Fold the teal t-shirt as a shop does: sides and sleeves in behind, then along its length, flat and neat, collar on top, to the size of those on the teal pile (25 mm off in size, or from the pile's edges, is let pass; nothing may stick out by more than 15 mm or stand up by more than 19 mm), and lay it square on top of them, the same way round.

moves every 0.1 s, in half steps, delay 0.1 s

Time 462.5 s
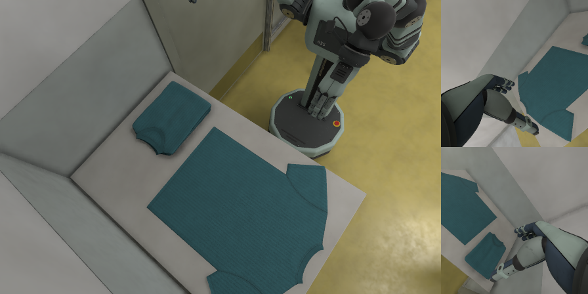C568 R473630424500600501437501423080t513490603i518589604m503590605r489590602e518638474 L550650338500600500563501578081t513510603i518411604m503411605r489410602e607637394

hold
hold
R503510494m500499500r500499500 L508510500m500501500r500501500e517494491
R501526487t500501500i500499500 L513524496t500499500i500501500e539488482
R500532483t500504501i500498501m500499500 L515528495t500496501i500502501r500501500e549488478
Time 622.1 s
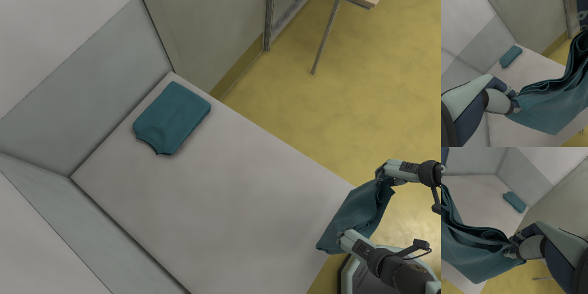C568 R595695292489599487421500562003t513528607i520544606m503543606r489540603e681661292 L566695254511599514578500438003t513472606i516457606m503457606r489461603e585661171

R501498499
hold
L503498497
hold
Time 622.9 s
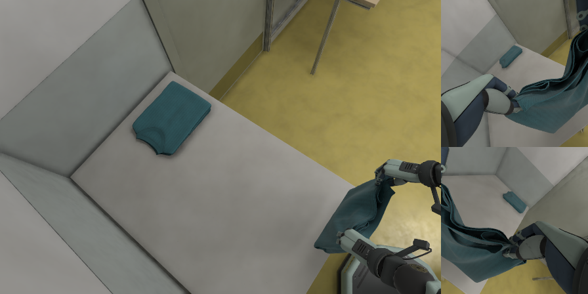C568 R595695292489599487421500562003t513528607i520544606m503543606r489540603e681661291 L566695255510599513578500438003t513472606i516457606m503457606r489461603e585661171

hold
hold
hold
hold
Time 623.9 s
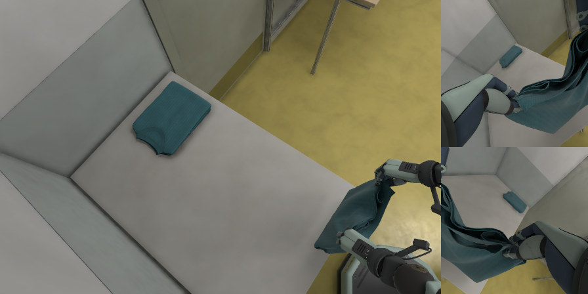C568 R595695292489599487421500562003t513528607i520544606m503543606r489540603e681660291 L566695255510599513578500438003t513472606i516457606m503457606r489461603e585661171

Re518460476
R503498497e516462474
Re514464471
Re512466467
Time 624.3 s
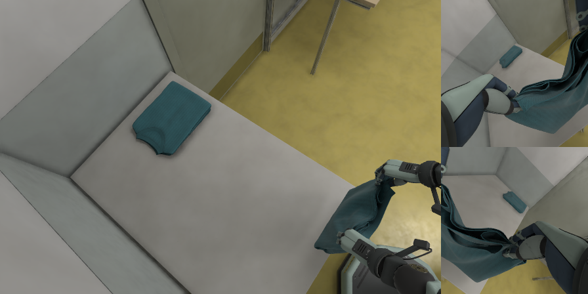C568 R595695292489599487422500562003t513528607i520544606m503543606r489540603e686651286 L566695254510599513578500438003t513472606i516457606m503457606r489461603e585661171

R501498499e509466464
R503498497500498500500e506468462
R503498497e505470460
Re501472459
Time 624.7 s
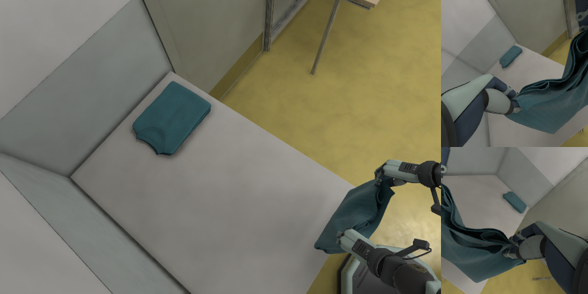C568 R595695292490599487421500562003t513528607i520544606m503543606r489540603e689643278 L566695255510599513578500438003t513472606i516457606m503457606r489461603e585661171

Re498476456
Re495478456
R501498499e491482455
Re488484455
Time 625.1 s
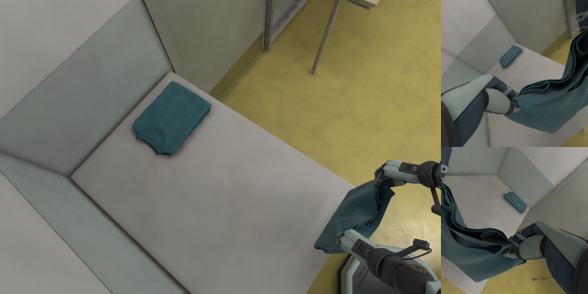C568 R595695292490599487421500562003t513528607i520544606m503543606r489540603e690637268 L566695254511599513578500438003t513472606i516457606m503457606r489461603e585661171

R503500497e488490463
Re491496483
hold
hold
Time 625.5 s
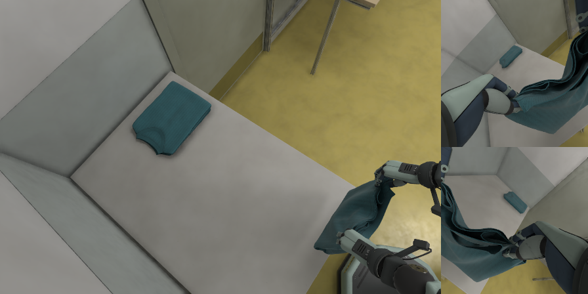C568 R595695292489599487421500562003t513528607i520544606m503543606r489540603e688634261 L566695254510599513578500438003t513472606i516457606m503457606r489461603e585661171

R503498500
hold
hold
hold
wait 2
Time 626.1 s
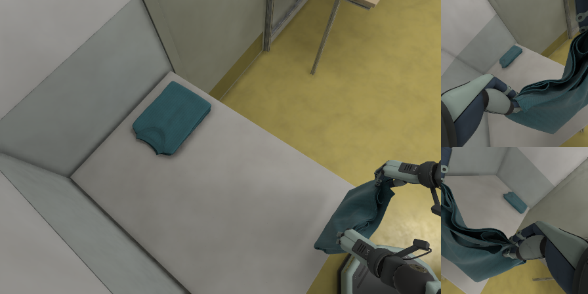C568 R595695292489599487421500562003t513528607i520544606m503543606r489540603e688634261 L566695254510599513578500438003t513472606i516457606m503457606r489461603e584661171

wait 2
B500496504
B500487513
B501476524
B502466535
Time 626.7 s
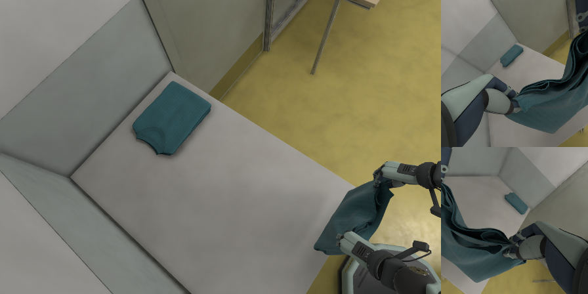C568 R594695291490599487420500560003t513528607i520544606m503543606r489540603e689634262 L565695253510598514580500440003t513472606i516457606m503457606r489461603e586661171

B503457545
B503449552
B504443558
B505439563
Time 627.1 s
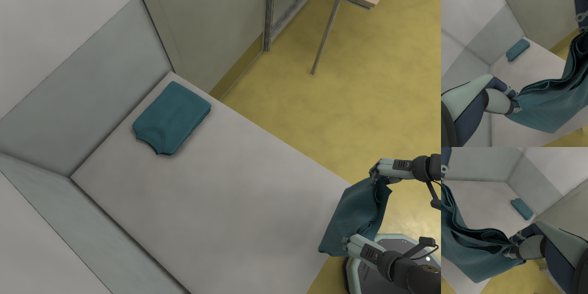C568 R592695294492599485412500548003t513528607i520544606m503543606r489540603e689634276 L569695252508599515588500452003t512472606i516457606m503457606r489461603e599661173

B505438565
B505438564
B505441562
B504445558
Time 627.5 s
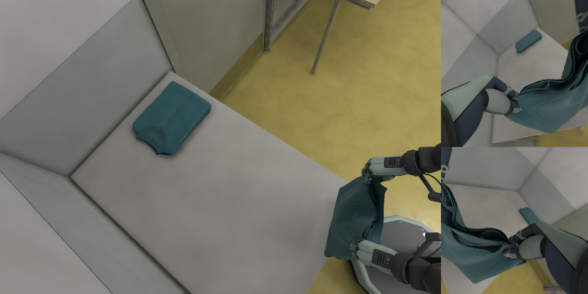C568 R587695295495599484404500530003t513528607i520544606m503542606r489540603e686634297 L573695249505599516595500470003t512472606i516457606m503457606r489460603e618661177

B503451551
B503459542
B502468533
L501498493501500499500 B501479522
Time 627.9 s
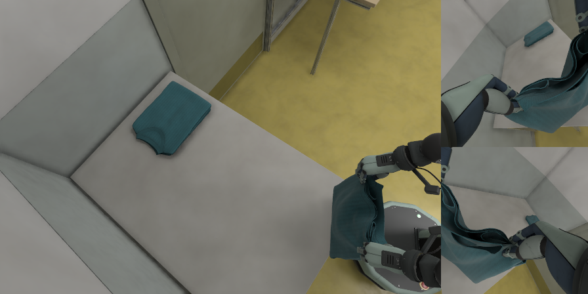C568 R584695296497599483401500515003t514528607i520544606m503542606r489540603e681634312 L577695248502599517599500485003t512472606i516457606m503457606r489460603e633661184

B500490510
B500495505
B500490510
B501480519
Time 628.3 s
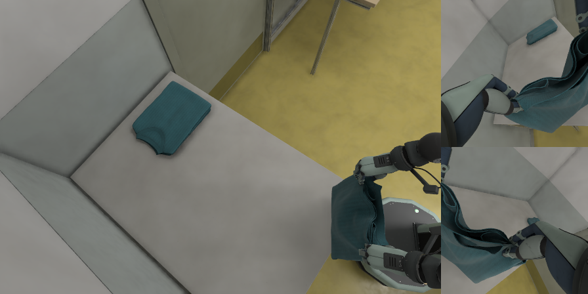C568 R583695294498599483401500512002t514528607i520544606m503542606r489540603e679634317 L577695247503598518599500488003t512472606i516457606m503457606r489460603e637661186

B502470528
B503462536
B504455543
B505448550
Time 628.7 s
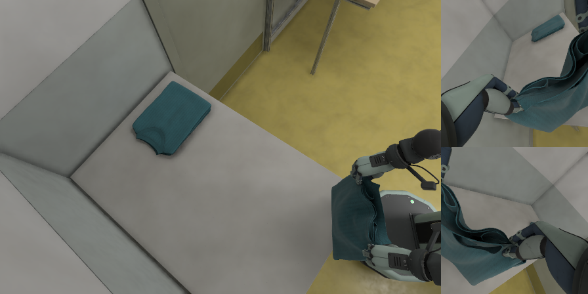C568 R581695296499599483400500502002t514528607i520544606m503542606r489540603e675634325 L580694248501598517600500497003t512472606i516457606m503457606r489460603e643661192

Rt501528490 L501500496 B505443555
B505439559
B506437561
B507435562
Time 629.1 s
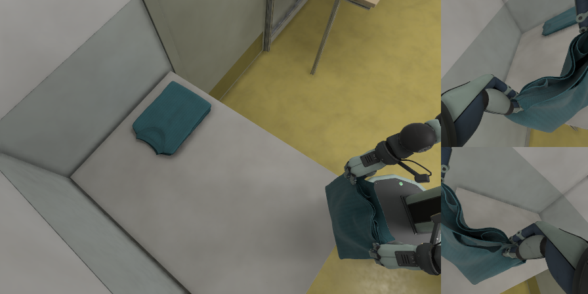C568 R576695296502599483401500485002t514528607i520544606m503542606r489540603e664634341 L583695249498598518599500515003t512472606i516457606m503457606r489460603e655661204

B507436561
B506437560
B506441557
B505446552
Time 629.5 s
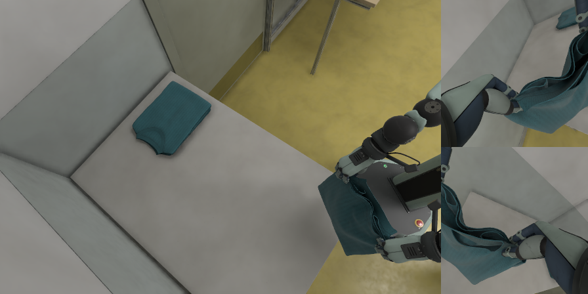C568 R571695297506599484406500467002t515528607i520544606m504542606r489540603e649634357 L587695252495598517594500533003t512472606i516457606m503457606r489460603e666661221

B504452547
B503459540
B502466532
B502475524
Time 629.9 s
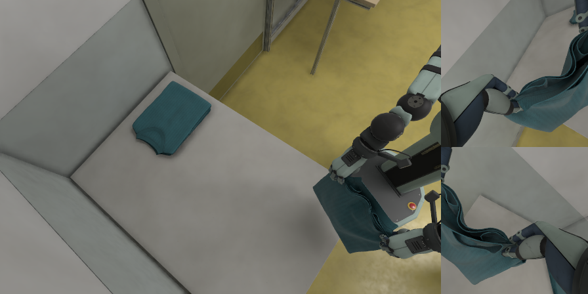C568 R567695297508599485411500454002t515528607i520544606m504542606r489540603e636634367 L589695254492598516589500546003t512472606i516457606m503457606r489460603e672661235

B501485514
B500493506
B500494504
B501488508
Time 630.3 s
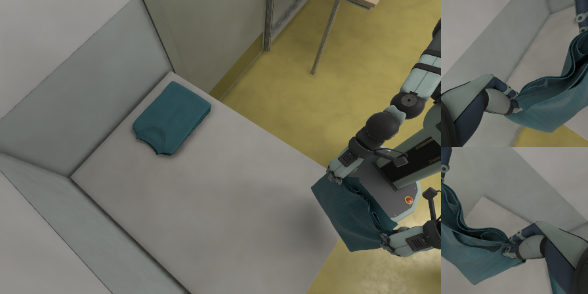C568 R566695296508599485413500451002t515528607i520544606m504542606r489540603e631634370 L589695255492598515587500549003t512472606i516457606m503457606r489460603e674661240

B501478515
B501468520
B502459525
B502453529
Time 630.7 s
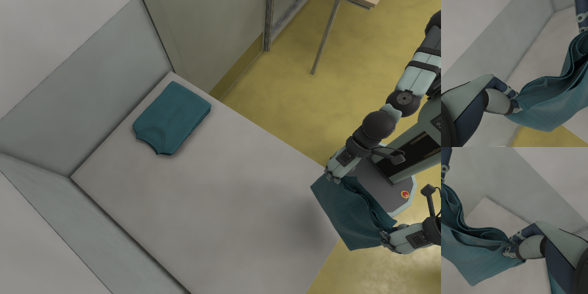C568 R563695298509599486416500446002t515528607i520544606m504542606r489540603e625634375 L589695258491598515585500553003t512472606i516457606m503457606r489460603e673661247

B503447533
B504441537
B504438540
B504437541
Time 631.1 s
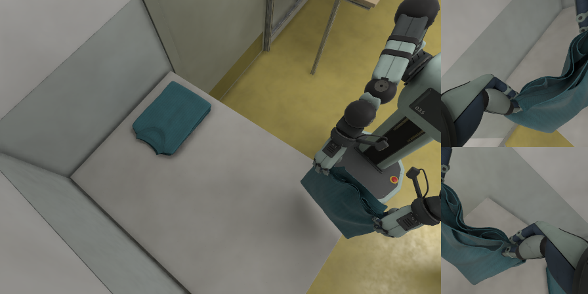C568 R556695304510599487422500438002t515528607i520544606m504542606r489540603e610634387 L586695267489598514579500562003t512472606i516457606m503457606r489460603e671661264

B504435541
B504436540
B504438540
B504441538
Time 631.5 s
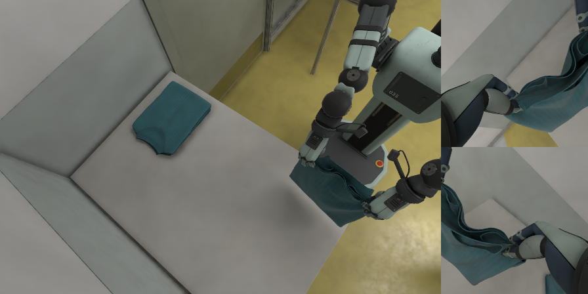C568 R546695311512599488430500428002t515528607i520544606m504542606r489540603e590634399 L581695278488598513570500571003t512472606i516457606m503457606r489460603e666661285

B504445535
B503452530
B502459526
B501467521
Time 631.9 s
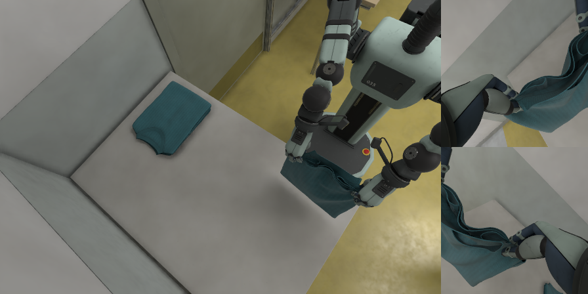C568 R538695315513599489438500422002t515528607i520545606m504542606r489540603e572634407 L575695285487599511562500578003t512472606i516457606m503457606r489460603e660661302

B501474516
B501484511
B500493505
B500495501
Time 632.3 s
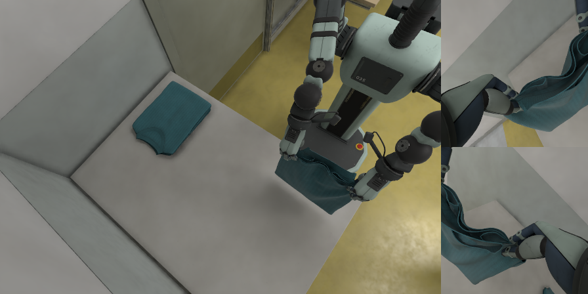C568 R534695316514599490441500419002t515528607i520545606m504542606r489540603e563634410 L573694288486599510559500581003t512472606i516457606m503457606r489460603e656661310

B500490499
B500482500
B500474500
B500466500
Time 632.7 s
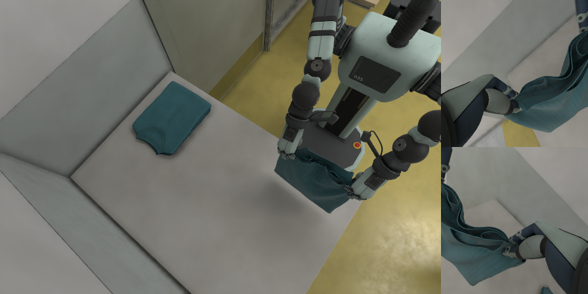C568 R532695318513599490441500419002t515528607i520545606m504542606r489540603e559634413 L570695290486598511559500581003t511472606i516457606m503457606r489460603e653661312

B500459499
B500453500
B500448500
B500443500
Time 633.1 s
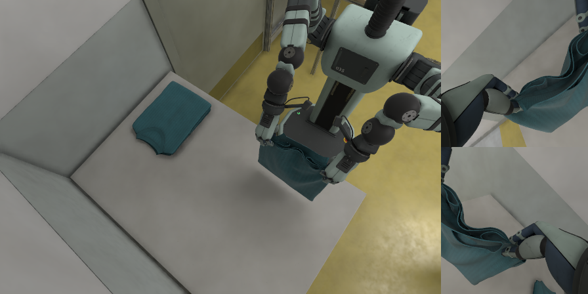C568 R515695330513599490441500419002t515528607i520545606m504542606r489540603e545634423 L554695302486598511559500581003t511472606i516457606m503457606r489460603e639661323

B500440500
B500437500
B500435499
B500433499
